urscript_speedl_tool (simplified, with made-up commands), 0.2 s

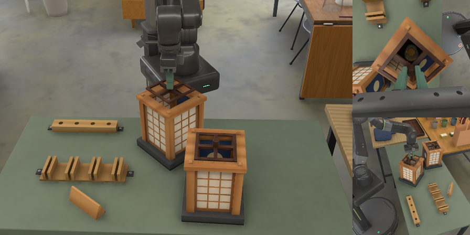R -31 745 1180, 0 100 0, 6 0 100, 17. Base. Camera 1013, -1 60 80, 100 2 0

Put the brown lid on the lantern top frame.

speedl(in_tool([-0.005, 0.000, 0.042, 0.00, 0.00, 0.00]), a=5)
rq_move(239)
set_base([0.000, 0.000, 0.00])
